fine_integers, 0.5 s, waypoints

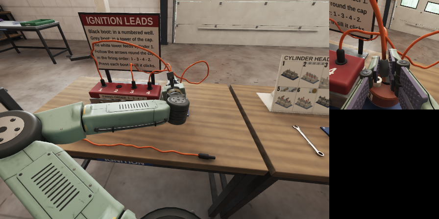R 790 36 192, 98 12 -17, 15 -97 20, 15. Base. Camera 240 9 499, 76 8 -65, 11 -99 0
78963,3558,19168,23355,3779,19900,1493,0,0,0

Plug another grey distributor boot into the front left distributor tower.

81336,4182,16835,21892,294,22510,31,11,-12,0
